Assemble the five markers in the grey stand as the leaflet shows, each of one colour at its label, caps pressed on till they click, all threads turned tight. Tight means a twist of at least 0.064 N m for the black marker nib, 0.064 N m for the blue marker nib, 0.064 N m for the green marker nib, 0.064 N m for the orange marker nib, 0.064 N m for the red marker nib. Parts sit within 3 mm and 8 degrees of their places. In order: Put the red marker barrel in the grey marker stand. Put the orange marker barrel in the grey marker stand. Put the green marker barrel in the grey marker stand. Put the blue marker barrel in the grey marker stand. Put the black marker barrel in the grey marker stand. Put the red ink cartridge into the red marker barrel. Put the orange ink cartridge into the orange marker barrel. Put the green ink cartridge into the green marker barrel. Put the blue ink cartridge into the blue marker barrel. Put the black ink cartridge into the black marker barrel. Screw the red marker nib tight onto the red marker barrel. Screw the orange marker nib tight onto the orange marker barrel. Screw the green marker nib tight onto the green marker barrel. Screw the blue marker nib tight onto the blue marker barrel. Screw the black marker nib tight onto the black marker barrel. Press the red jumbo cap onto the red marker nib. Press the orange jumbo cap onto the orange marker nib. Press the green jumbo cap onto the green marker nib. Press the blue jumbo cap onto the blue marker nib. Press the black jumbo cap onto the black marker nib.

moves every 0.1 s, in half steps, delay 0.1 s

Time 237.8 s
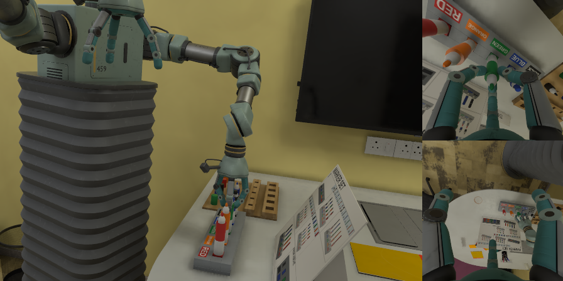C512 R448506448500600500554500584142t500418647i571541647m429541647e392469411 L519604504500600500423500564024t500519647i518489647m483490647e524501560

L499500504500598500500t500490495i487508493m511506494
L498500501500602500500t500489495i486510492m513505493
L498498501500572500500i488512493m514502494
L499498504500536500500i490514493m516501494
L499498504500500500500i492515494m517499494
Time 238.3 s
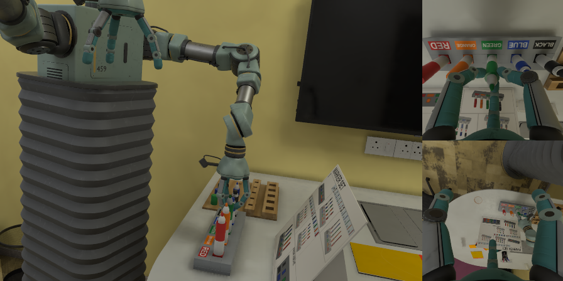C512 R448506448500600500554500584142t500418647i571541647m429541647e392469411 L519604504500600500477500597021t500517646i513486646m482495646e523499558

Li493516494m517498494
hold
Li493517494m518498494
hold
Lt500491496i492515494m516499494
Lt500496498i495506497m507500497
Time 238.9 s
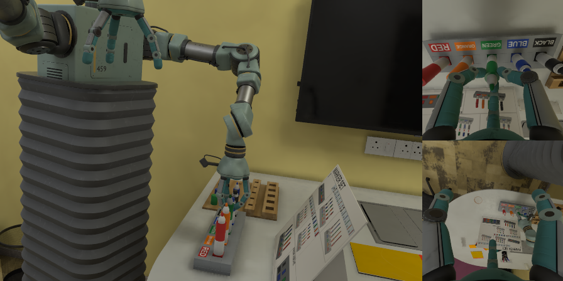C512 R448506448500600500554500584142t500418647i571541647m429541647e392469411 L519604504500600500474500596021t500518646i514487646m482494646e523499558

Lt500501500i499500500m499500500
Lt500502500i501499500m499499500
Lt500503500i503499500m498498500
Lt500504500i504499500m497497500
Lt500509500i510498500m493493500
Lt500510500i511498500m492493500
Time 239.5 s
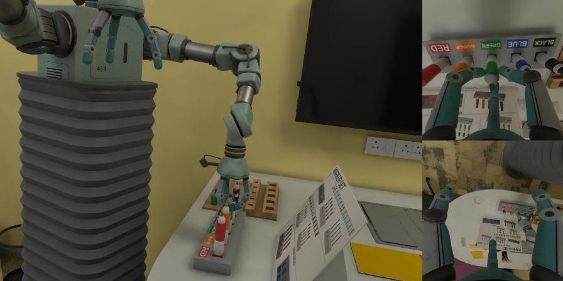C512 R448506448500600500554500584142t500418647i571541647m429541647e392469411 L519604504500600500474500597031t500523646i518484646m478492646e523500558

Li508499500m494493500
L498496501t500504500i505500500
hold
L499482502
L499462504
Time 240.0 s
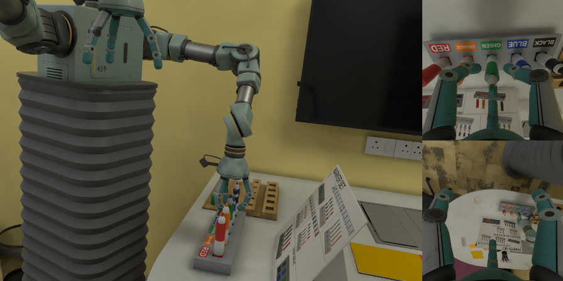C512 R448506448500600500554500584142t500418647i571541647m429541647e392469411 L519604504500600500474500597047t500531646i527484646m472485646e523499558

L500432506500486500500t500501500
L500410515500464500500
L505410539500434500500
L509434576500412500500
L514470604500398500500e523490607
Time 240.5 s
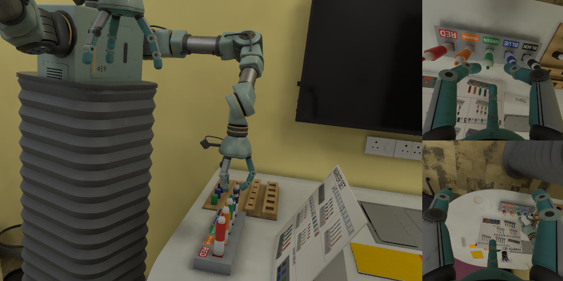C512 R447506448500600500554500584142t500418647i571541647m429541647e392469411 L520587510500600500443500582047t500532646i527484646m472485646e526487567

L517500620500392500500e521522621
L519518620500392500500e515538627
L519528622500392500500e506542623
L518530618500392500500e499536616
L515532619500390500500
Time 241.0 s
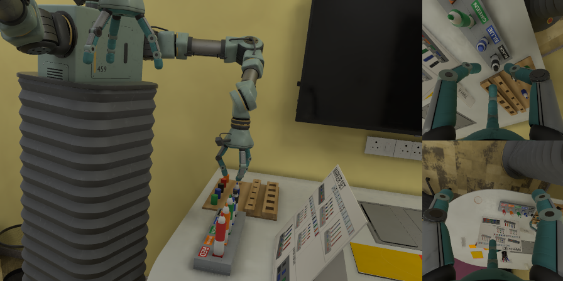C512 R448506448500600500554501584142t500418647i571541647m429541647e392469411 L525591537500600500401500510047t500532646i527484646m472485646e529493596

L516528617500390500500
L515530619500392500500
L516530617500392500500
L516530617500392500500
L516530617500392500500
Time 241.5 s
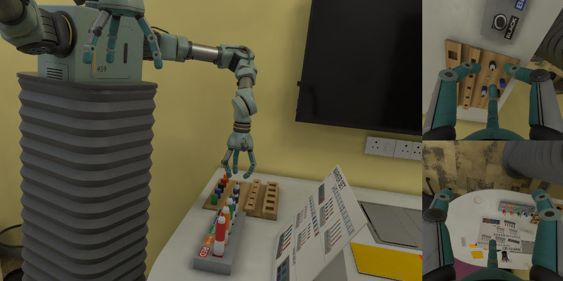C512 R448506448500600500554501584142t500418647i571541647m429541647e392469411 L529598564500600500428500430047t500532646i527484646m472485646e523500623

L518530618500392500500
L516530617500392500500
L516532617500392500500e454510572
L516534611500392500500
L515536600500392500500
